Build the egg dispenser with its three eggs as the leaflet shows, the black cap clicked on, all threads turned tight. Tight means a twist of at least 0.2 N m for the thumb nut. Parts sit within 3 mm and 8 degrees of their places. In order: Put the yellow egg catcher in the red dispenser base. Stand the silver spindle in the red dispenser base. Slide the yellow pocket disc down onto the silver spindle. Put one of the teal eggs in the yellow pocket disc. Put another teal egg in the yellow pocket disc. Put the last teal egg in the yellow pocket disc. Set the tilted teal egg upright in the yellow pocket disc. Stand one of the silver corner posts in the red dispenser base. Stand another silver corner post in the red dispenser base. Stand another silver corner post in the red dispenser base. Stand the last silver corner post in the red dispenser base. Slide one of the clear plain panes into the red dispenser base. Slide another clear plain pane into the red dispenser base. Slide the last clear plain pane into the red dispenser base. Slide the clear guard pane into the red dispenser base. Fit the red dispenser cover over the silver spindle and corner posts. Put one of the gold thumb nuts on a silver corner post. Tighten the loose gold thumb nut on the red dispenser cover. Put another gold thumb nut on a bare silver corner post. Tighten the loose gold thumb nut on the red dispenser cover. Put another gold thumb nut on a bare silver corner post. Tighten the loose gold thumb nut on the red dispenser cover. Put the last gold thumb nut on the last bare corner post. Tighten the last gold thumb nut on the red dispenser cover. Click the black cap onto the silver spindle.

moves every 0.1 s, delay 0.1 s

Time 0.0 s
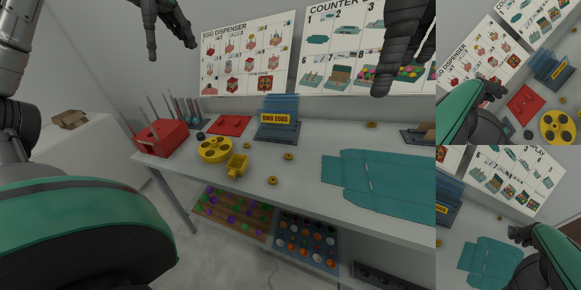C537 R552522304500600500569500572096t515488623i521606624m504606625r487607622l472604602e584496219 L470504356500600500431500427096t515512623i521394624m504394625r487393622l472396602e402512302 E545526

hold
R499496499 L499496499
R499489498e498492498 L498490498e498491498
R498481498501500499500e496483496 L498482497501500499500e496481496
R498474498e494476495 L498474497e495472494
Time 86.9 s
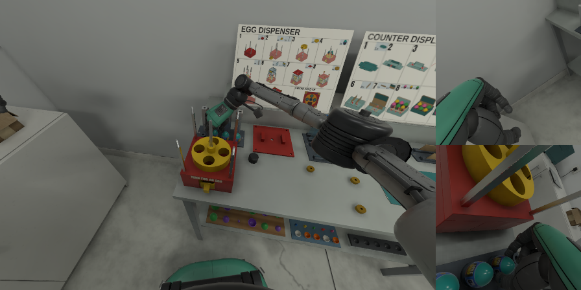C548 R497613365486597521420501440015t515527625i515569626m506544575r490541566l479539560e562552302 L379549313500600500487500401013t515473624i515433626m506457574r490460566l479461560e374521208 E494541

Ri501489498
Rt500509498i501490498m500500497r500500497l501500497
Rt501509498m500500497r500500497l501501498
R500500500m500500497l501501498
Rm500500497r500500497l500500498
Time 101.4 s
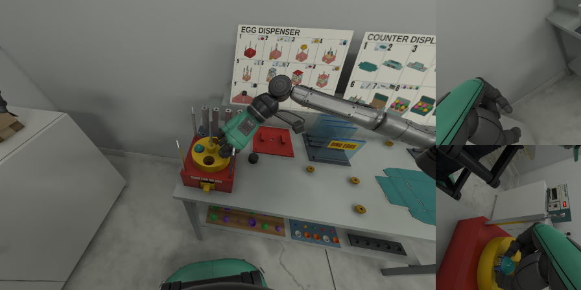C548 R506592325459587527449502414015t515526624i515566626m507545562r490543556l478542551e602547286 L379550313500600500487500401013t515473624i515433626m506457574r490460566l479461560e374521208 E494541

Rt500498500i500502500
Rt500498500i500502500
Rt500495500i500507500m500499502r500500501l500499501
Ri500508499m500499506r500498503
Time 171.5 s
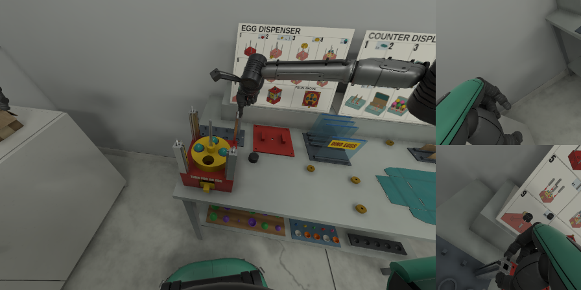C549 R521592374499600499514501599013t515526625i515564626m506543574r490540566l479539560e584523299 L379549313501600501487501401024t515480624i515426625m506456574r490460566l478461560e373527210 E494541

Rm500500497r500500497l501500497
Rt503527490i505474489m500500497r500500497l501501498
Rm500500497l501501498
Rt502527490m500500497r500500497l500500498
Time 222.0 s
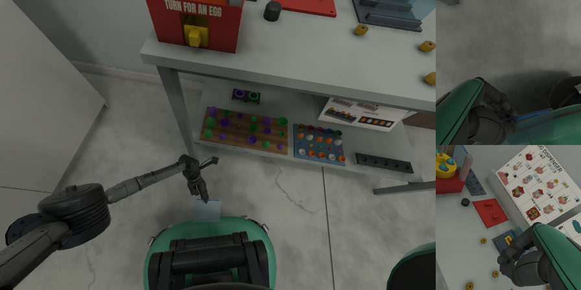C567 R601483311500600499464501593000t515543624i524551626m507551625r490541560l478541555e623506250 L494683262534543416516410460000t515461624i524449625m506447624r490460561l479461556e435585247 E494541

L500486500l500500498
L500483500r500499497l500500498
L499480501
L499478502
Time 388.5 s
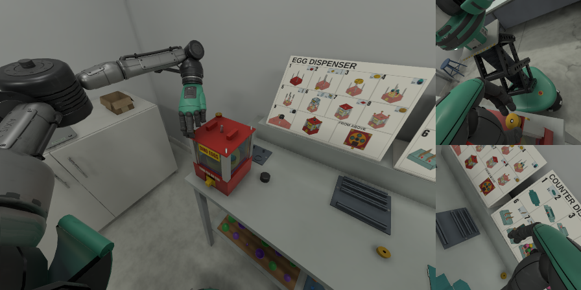C541 R643556274499600499515501599096t515488623i524606624m506606626r490541566l478539560e619536175 L473569350499600501499499600026t517475624i524434625m506434625r490458556l478459552e424523314 E525534

L500499499
hold
Lt499497499
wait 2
L500499499501478500500t499496499
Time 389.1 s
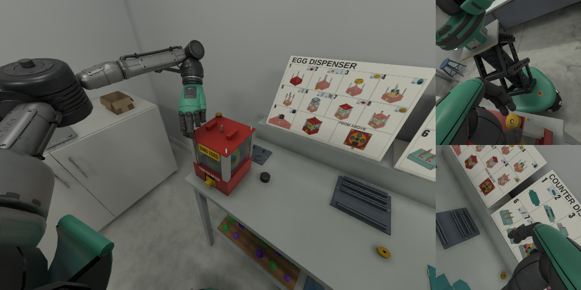C541 R643556274499600499515501599096t515488623i524606624m506606626r490541566l478539560e619536175 L473569350498600501499499600026t516475624i524434625m506434625r490458556l478459552e424523314 E525534

L500499499502456500500e471502489
L499499499502447499500
L499499499501446498500e458504478
L500498499501445498500
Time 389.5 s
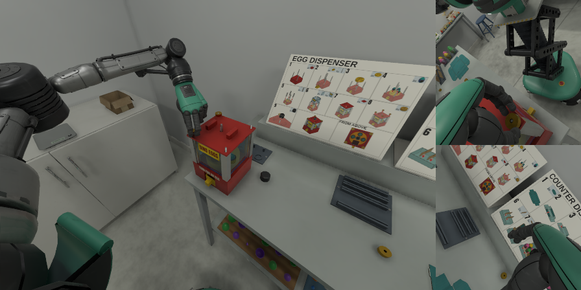C541 R643555274499600499515502599096t515488623i524606624m506606626r490541566l478539560e619536175 L473569350497600502443497582025t514474624i524434625m506434625r490458556l478459552e414523310 E525534

L500499499502445499500t502497500
L500500499502445499500t502497500
L501499500502446498500
L501498500502446498500
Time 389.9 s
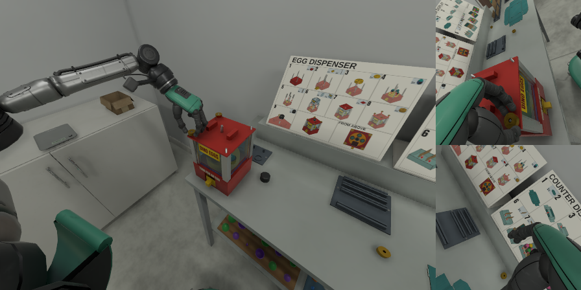C540 R643556274499600499515501599096t515488623i524606624m506606626r490541566l478539560e619536176 L473569350497600501402497517023t516472624i524434625m506434625r490458556l478459552e398527298 E525534

L500499500502446498500t501499500
L501499500502447499500
L501499500502448499500t499501500i500501500m500502500r500502510l501502508
L501498500502447499500t498502500i500504500m500499500
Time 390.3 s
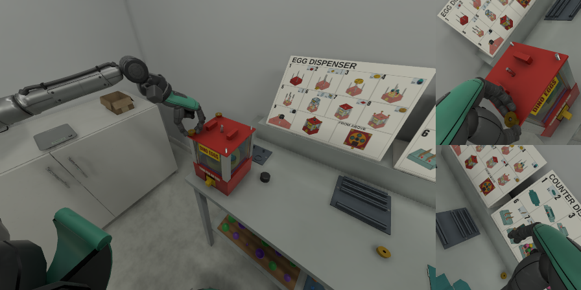C540 R643556274499600499515501599096t515488623i524606624m506606626r490541566l478539560e619536176 L474569350497600500418498443022t517471624i524434625m506433625r490458557l478459552e389531288 E525534

L500499501502446499500
Re501500500 L500499501502446500500t499499500i500499500m500501500e514486518
L500499501502450500500t500493499i499501499m500504499r500499499l500500499
L500498501502485500500t501488497i499504498m500507498r500500497l500500497
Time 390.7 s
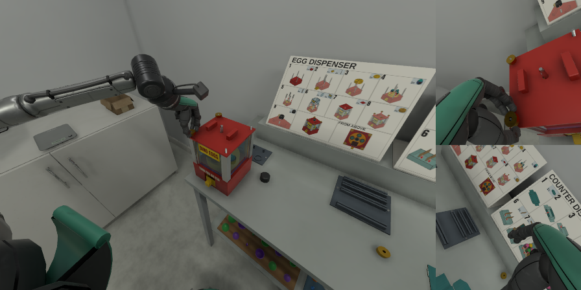C540 R643556275499600499515501599096t515488623i524606624m506606626r490541566l478539560e619536176 L474569350499600500481500402023t515472624i524435625m506433625r490460566l479461559e391529290 E525534

L500500500500526501500t501488497i499506499m500507498
L498500499499549501500t501488497i499505499r500500497l501500497
L498501499499554501500r500500497
L499501500499554501500m500507498l501499498
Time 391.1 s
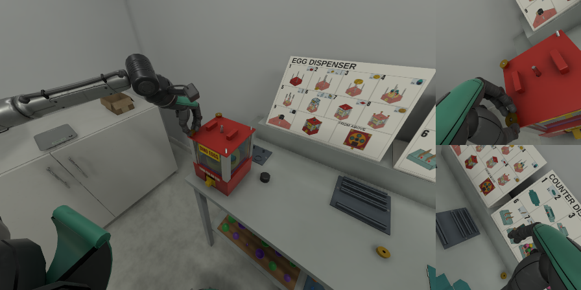C540 R643556275499600499515501599096t515488623i524606624m506606626r490541566l478539560e619537176 L474569350498600501448499415017t516468623i523437625m506435625r490460562l479461556e389530289 E525534

L500502500499553500500t499496499i500503499m500505498r500500497l500500498
L500502500499553500500t499498500i500502500m500504499r500499498l500499498
Re501500500 L499502500498554500500e516489520
L499502500498555500500
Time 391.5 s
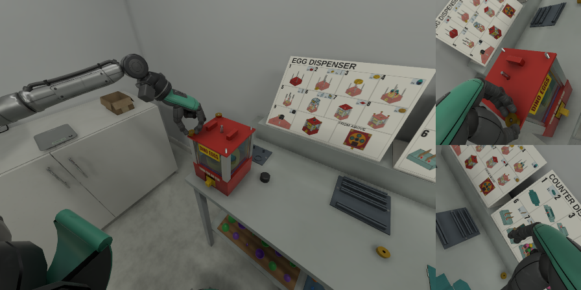C540 R643556275499600499515501599096t515488623i524606624m506606626r490541566l478539560e619537176 L474569350497600502403498475018t516469624i524438625m506435625r490460559l479460553e390531289 E525534

L500501500498555500500t499495498i500501499m500503499l500500501
L500502500498555500500
L501501500498555500500e539490532
L501501500498555501500i500500501m500502500r500499501
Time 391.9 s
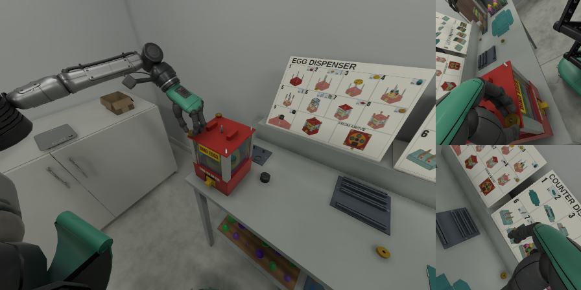C540 R643556275499600499515501599096t515488623i524606624m506606626r490541566l478539560e619537176 L473569350498600502414497551018t515470624i524438624m506436625r490459559l478459554e401526301 E525534

L501501499498555501500t499495499m500501500e544493527
L501501499498555501500t500498500i500500499r500499500
L501501499498552501500t499500500i500500499m500499500r500501499e537494516
L502501499499520501500t499500500i500499500m500498500r500501499
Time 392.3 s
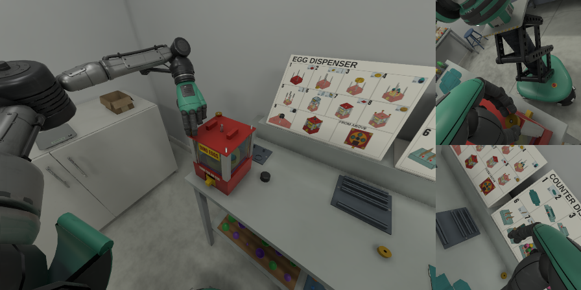C541 R643555274499600499515502599096t515488623i524606624m506606626r490541566l478539560e619536175 L473568350498600502475498597019t516471624i524438624m506436625r490458560l478459554e417522311 E525534

L501500499500478500500t499500500i500498501
L500501498501453499500i500499500
L499500499501447499500e460505480
L499499499501446499500t501498499
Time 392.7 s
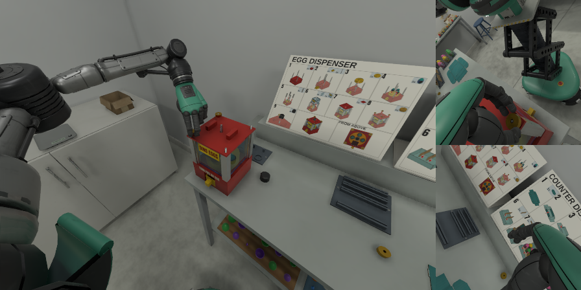C541 R643556274499600499515502599096t515488623i524606624m506606626r490541566l478539560e619536175 L473569350498600502455497589024t515474624i524437625m506434625r490459559l478459554e415523310 E525534

L501499499501446499500t501497499
L501499499502446498500t500499499
L501499500502446498500
L500498500502446498500t500499500
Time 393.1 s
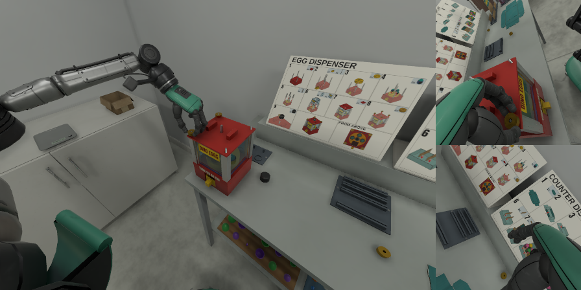C541 R643556274499600499515501599096t515488623i524606624m506606626r490541566l478539560e619537176 L473569350497600501402497521022t515473624i524437624m506434625r490459559l478459554e398527299 E525534

L500499500502446499500
L501499500502447499500
L501499500502448499500t500501501i500497501m500499500r500500505l500501505
L501498500502447499500t500497501r500500507
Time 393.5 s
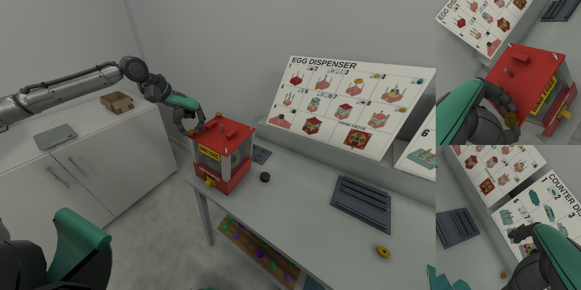C540 R643556274499600499515501599096t515488623i524606624m506606626r490541566l478539560e619537176 L473569350497600500416498446022t515472624i524436625m506433625r490460560l478460554e389531288 E525534

Re501500500 L500499501502447499500m500500501e504493505
L500499501502446500500t500499500i500501500m500501500
L500499501502446500500t500494498i499504499m500504499r500500499l501500500
L501500501502461500500t501488496i499508498m500507497r500500497l501500498
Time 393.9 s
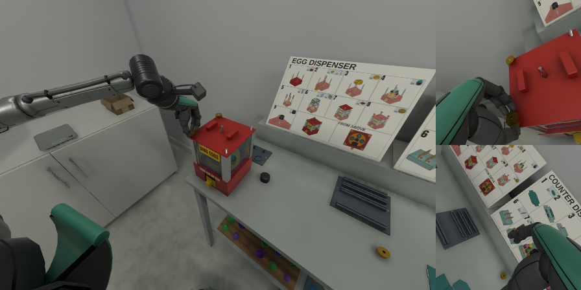C540 R643556275499600499515501599096t515488623i524606624m506606626r490541566l478539560e619537176 L474569351499600500478500402022t515470625i524434625m506433626r490460566l478460559e390529290 E525534

L501499501502483501500t501486496i499508498m500508497
Lr500500497l501500497
L499500500500500501500t503486496r500500497
Lt503492498i500502500m500502500r500500497l500500498
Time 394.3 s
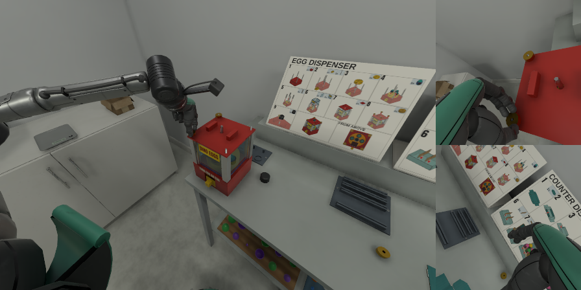C540 R643556275499600499515501599096t515488623i524606624m506606626r490541566l478539560e619537176 L474569351498600502503502400015t514467624i523438624m507436624r490460563l479460556e395526295 E525534

L500503500498516501500t501499500r500500497l500500498
L500503500498537501500t501499500r500499498
L499503499498551501500t501497499i500501499m500502499l500499498
L499503499498554501500t501496499i499502499m500503499r499499499
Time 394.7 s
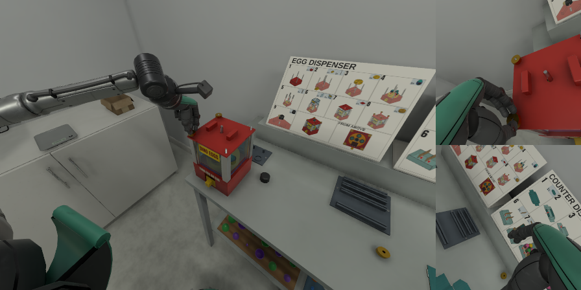C540 R643556275499600499515501599096t515488623i524606624m506606626r490541566l478539560e619537176 L474569351498600501470500405010t515463623i524439625m506436625r490459560l479460554e391529291 E525534

L500503499499554501500t501495498r499499498
L500503499499553500500t501494498i499503499m500504498l500499499
L500503499498553500500t502493498m500505499r500499498l500499499
L500503500498554500500l500499499e515492520
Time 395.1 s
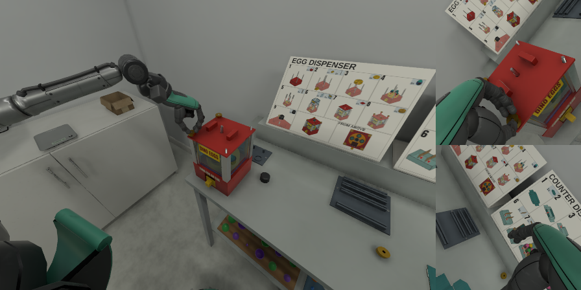C540 R643556275499600499515501599096t515488623i524606624m506606626r490541566l478539560e619537176 L474569351497600501412498453010t514463622i523440624m506436624r490458558l478459553e388531287 E525534

L500503499498555500500r500499498l500500499
Re501499500 L500504499498555500500e528488529
L500504499498556501500e534489532
L500504499498556501500e539490532
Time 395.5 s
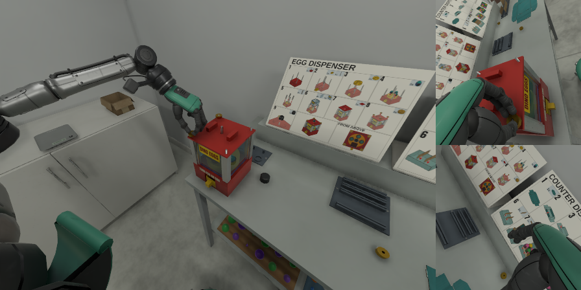C540 R643557275499600499515501599096t515488623i524606624m506606626r490541566l478539560e619537176 L474569351498600502404498529010t514464623i523441623m506437625r490457556l478459551e396528297 E525534

L500504499498555501500
L500504499498555501500
L500504498498556501500t502494498i500500501m500502499r500500501
L500504498497555501500t501501500i501496501m500499500r500501504l501502502e540494518
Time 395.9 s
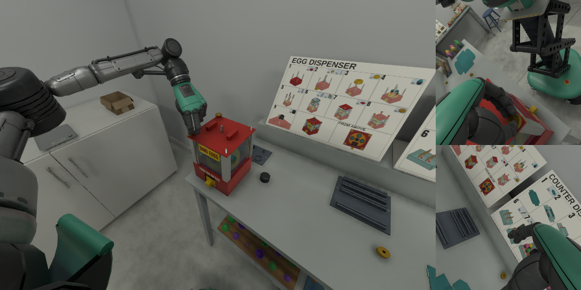C540 R643556275499600499515501599096t515488623i524606624m506606626r490541566l478539560e619537176 L473568351498600503454497589010t514464623i523441623m506438625r490457556l478459551e412524309 E525534

L500503499498528501500t501507501i501492502m500495501r500502508l500501504
L501504499499485500500t500509501i501492501m500494501r500501505l501502507
L499504499500456500500t499510502
L498503500500447499500t500510502r500500502l501501504
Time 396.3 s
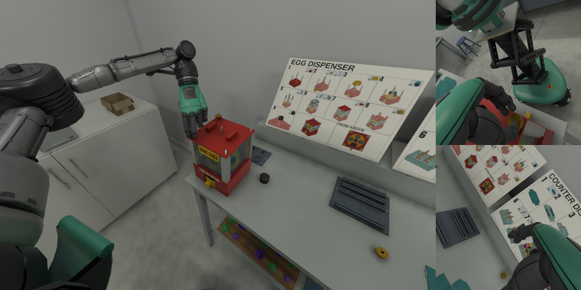C540 R643557275499600499515501599096t515488623i524606624m506606626r490541566l478539560e618537176 L474569351498600502467497594019t514468623i524434625m506433625r490459563l478461557e419524313 E525534

L498503501501446499500t502510502e458505476
L498504501501446499500t503511502r500500502
L499502500501446498500t502508501r500500502
L500499500501446498500t500499500
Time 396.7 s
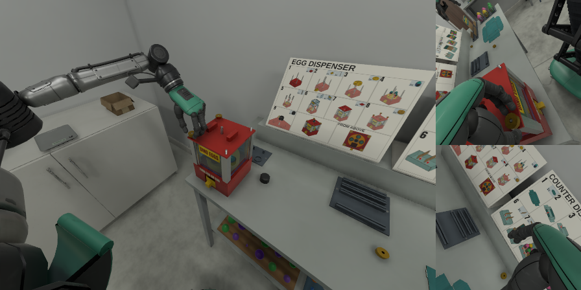C540 R643557275499600499515502599096t515488623i524606624m506606626r490541566l478539560e619537176 L473571351496600501410496544030t515478625i524433625m506432625r490459565l479461559e403526303 E525534

L501498499502446498500t499496499r500501501
L501499499502446498500
L501499500502446498500t500497500
L501499501502447498500
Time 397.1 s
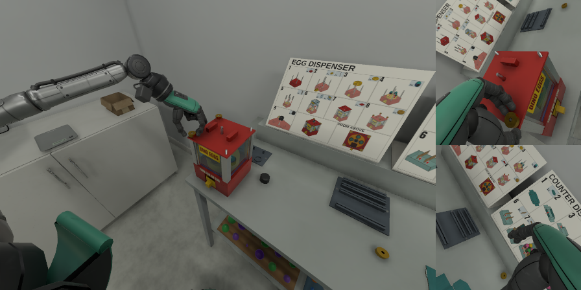C540 R643557275499600499515501599096t515488623i524606624m506606626r490541566l478539560e619537176 L473570351497600500406497467028t515475624i524433625m506432625r490460566l479461559e391530291 E525534

L501499500502448499500t500496500i500504500m500505500
L501499500502449499500t500495500
L501499500502449500500t500495500i500504500m499500500
Re501500500 L500500500502447500500t500496500i500504500m500499499e519485522
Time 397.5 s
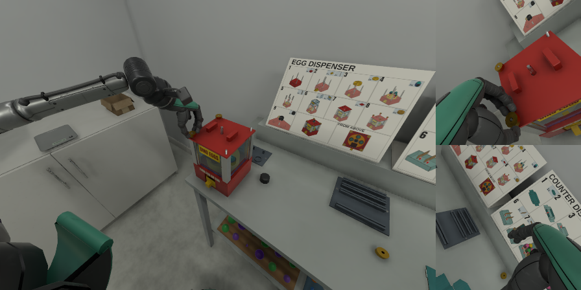C540 R643557275499600499515501599096t515488623i524606624m506606626r490541566l478539560e619537176 L474570351499600501455500411021t515471624i524436625m507434626r490460566l479461559e388532287 E525534

L500500501501466500500t500497499i499501500m500504499
L499499501500507501500t501492498i499504499m500508498r500500497l500499498
L499501499499539502500t502489496i499504498m500508498l501500497
L498500499499550501500t501488496r500500497l501500497
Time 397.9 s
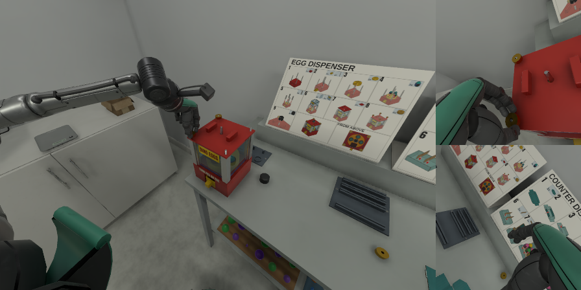C540 R643557275499600499515502599096t515488623i524606624m506606626r490541566l478539560e619537176 L474570351498600501474500403018t515470624i523437625m506436625r490460564l479461558e392529292 E525534

L499500499499552500500t500488496i499505498r500500497l501499497
L500501499499552500500t499495499i499504499m500505499r500500497l500500497
L500503499498552501500t500501501i500501500m500502499r500500497l500500498
L500503499498553501500r500499498l500499499
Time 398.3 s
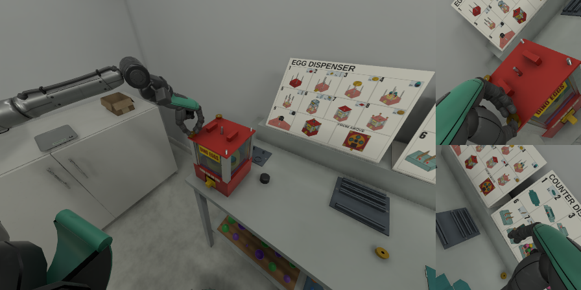C540 R643557275499600499515501599096t515488623i524606624m506606626r490541566l478539560e619537176 L474570351498600502415499447011t515464622i523439624m506437625r490460561l479461555e388532287 E525534

Re501500500 L499503499498555500500e519491523
L499503499498555500500
L499503499498555501500
L500504499497555501500e536490532
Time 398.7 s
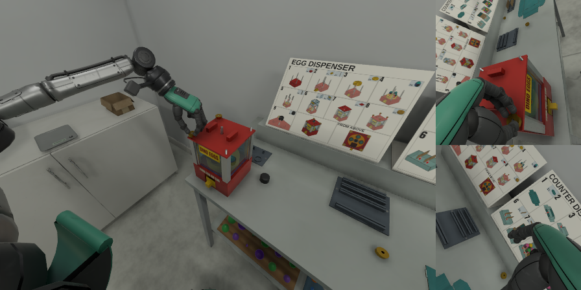C540 R643557275499600499515501599096t515488623i524606624m506606626r490541566l478539560e619537176 L474569351498600502402497522011t516465623i523439624m506437624r490459559l479459554e395528296 E525534

L500503499497555501500t500499500m500502500r500499501e541489531
L500503500498555501500t500497499i500501500m500502500r500499500
L500504500498555501500
L500504500498555502500t499500500i500498500m500499500r500500501l500500501e541496520
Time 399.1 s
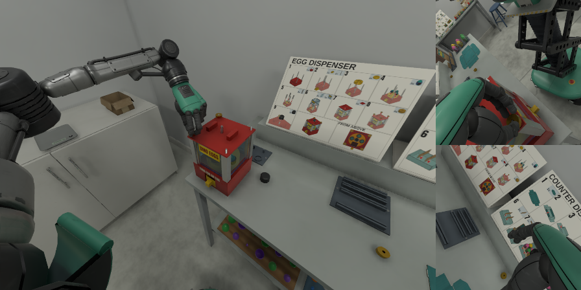C540 R643556275499600499515501599096t515488623i524606624m506606626r490541566l478539560e619537176 L473569351499600502447497585012t517465623i523439624m506438624r490459560l479459554e411524308 E525534

L501503499498549502500t498506501i500495501m500496501r500502503l500500503e535496515
L501503499498529502500t498508501i500493501m500494501r500503504l500500503
Lt498509502r500502503l500500503
Lt497509501r500500502
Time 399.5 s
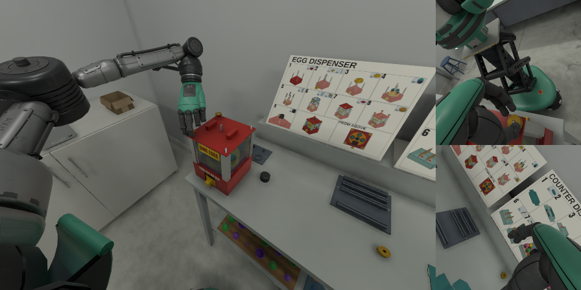C541 R643556274499600499515501599096t515488623i524606624m506606626r490541566l478539560e619537176 L473568350498600502499498600019t517468623i523434625m506434625r490461563l479459557e423522314 E525534

Lt496509502
L500503501499494500500t496510502r500499501l500501501
L501503501500474500500t496511502r500499501
L500504501501456500500t496511502r500499501e471503488
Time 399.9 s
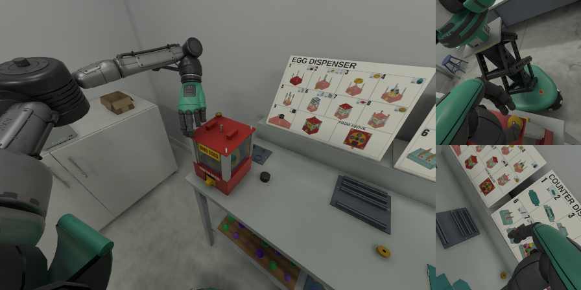C540 R643556274499600499515501599096t515488623i524606624m506606626r490541566l478539560e619537176 L473568350498600502491498600025t515472624i523432625m506432625r490460565l478460558e423522314 E525534

L499502500501447499500t499504500l500501501e462502482
L499499499501446498500t501497500
L500499499501445499500t502495499
L501499499501445499500t502495499l501500500
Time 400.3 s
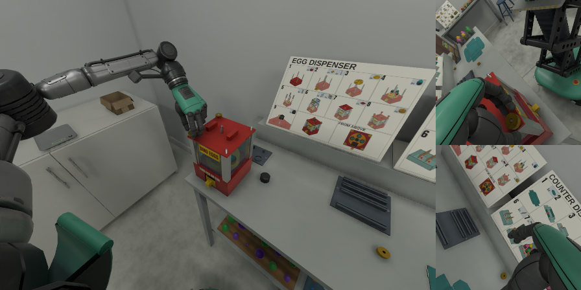C540 R643556275499600499515501599096t515488623i524606624m506606626r490541566l478539560e619537176 L473570350497600502426497567031t513478625i523432625m506432625r491460566l478461560e409524307 E525534

L501499500501446498500
L500499500502446498500
L500499499502445499500
L501498499502446499500
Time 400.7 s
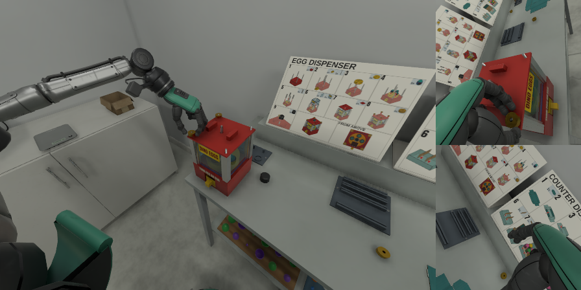C540 R643556275499600499515502599096t515488623i524606624m506606626r490541566l478539560e619537176 L473570350497600501400497494027t515474624i523432625m506432625r491460566l479461559e394529294 E525534

L501498499502447498500
L501499500502448498500t500498500i500504500m500504500
L501499500502448499500t500496500i500505500m500505500
Re501500500 L501499500501448500500i500505500m500505500e508491510
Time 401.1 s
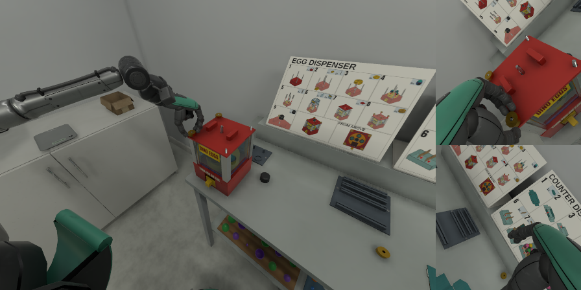C540 R643556275499600499515501599096t515488623i524606624m506606626r490541566l478539560e619537176 L473569351498600501433499426024t515473624i523434626m506434626r491460566l479461559e388532286 E525534

L501500500501447500500t500496501i500501500m500500499
L500500501502453500500t500501500i500501500m500502499
L500501500501490500500t501496499i500504499m500505498
L500500499500529501500t501490497i499506498m500507498r500500497l500500498
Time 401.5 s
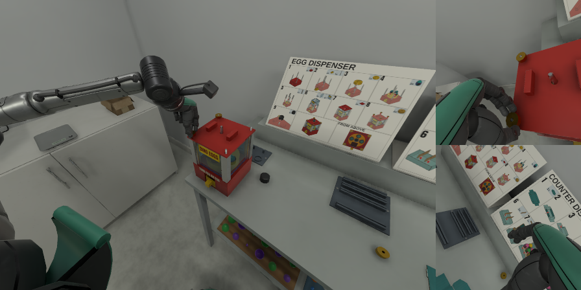C540 R643557275499600499515501599096t515488623i524606624m506606626r490541566l478539560e619537176 L474570351499600501493501400021t515471625i524436626m506435625r491460566l479461559e393528293 E525534

L498500499499548501500t502486496i499507498m500507498
L498500499499552501500t501487496l501500497
L499501499498552501500t499494499i499505499m500505499r499500497
L500503499498552501500t499500500i500503499m500504499l500500498
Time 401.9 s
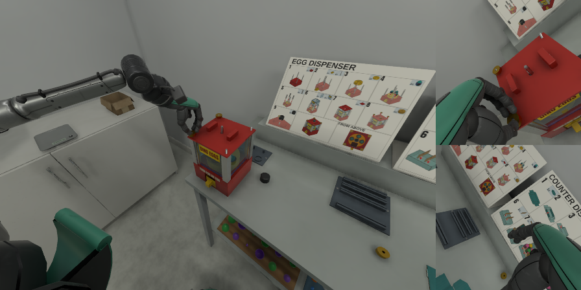C540 R643556275499600499515501599096t515488623i524606624m506606626r490541566l478539560e619537176 L474569351497600502432499427011t516464622i524439625m506437625r491460563l479461557e388531287 E525534

Re501500500 L500503499498553500500l500499498e509493511
L499503499498554500500r500499499
L499503499498554501500
L499503499498554501500t500499500
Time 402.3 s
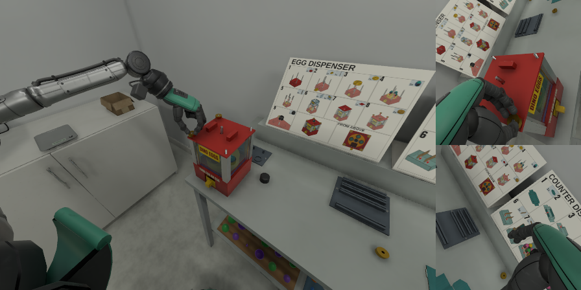C540 R643557275499600499515501599096t515488623i524606624m506606626r490541566l478539560e619538176 L474569351498600502400498495011t515465623i524441624m506438625r490459560l479460555e392529292 E525534

L499503499497555501500e534489532
L499503499497555501500
L499503499498555501500e542490530
L499503499498555502500
